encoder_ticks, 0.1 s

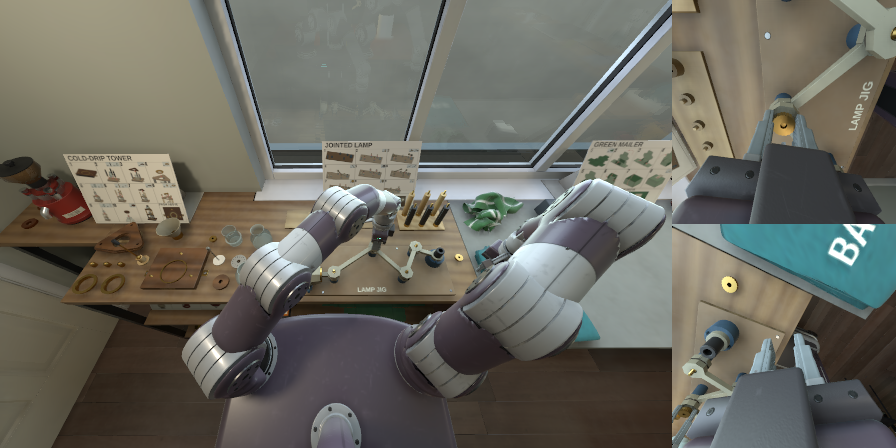R joints 50 19 41 88 -1 33 6, 305 -483 151, -1 0 -100, -83 -56 1, 28. L joints -41 59 14 61 0 47 -59, 448 -153 96, -1 1 -100, -98 18 1, 29. Torso joints 789. Base. Head 0 54. Camera 14 -2 825, 58 0 -81, 0 -100 0
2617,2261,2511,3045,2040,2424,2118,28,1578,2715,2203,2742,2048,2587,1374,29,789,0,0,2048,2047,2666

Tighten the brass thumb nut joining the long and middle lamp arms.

2616,2261,2510,3044,2040,2425,2119,28,1578,2718,2206,2739,2050,2580,1049,0,788,0,0,2048,2047,2665
